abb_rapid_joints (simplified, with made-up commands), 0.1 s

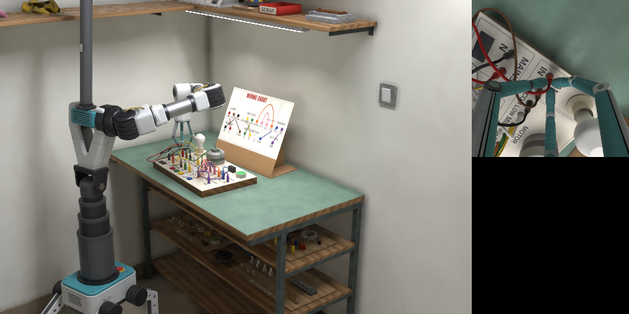R joints 113 37 -109 97 -78 80 -108, 532 -97 899, 0 0 -100, 97 -26 0, 7, tips 0 -12 199, 8 4 199, -7 5 198. Torso joints 274. Base. Camera -1764 -2046 1935, 77 54 -34, 58 -82 0
MoveAbsJ [113.1,36.7,-109.3,97.2,-77.6,79.8,-107.8], v10, fine, tool0;
g_MoveTo 6.8;
Set_thumb [0.0,-11.6,198.7];
Set_index [8.0,4.4,198.9];
Set_middle [-7.5,4.5,198.4];
Set_torso [274.1];
Set_base [0.0,0.0,0.0];

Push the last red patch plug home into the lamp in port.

MoveAbsJ [115.2,36.9,-107.7,96.8,-75.6,82.6,-108.2], v150, fine, tool0;
g_MoveTo 28.0;
Set_thumb [0.0,-19.8,199.9];
Set_index [17.3,10.5,199.8];
Set_middle [-17.7,10.6,200.2];
Set_base [0.3,-0.1,0.0];
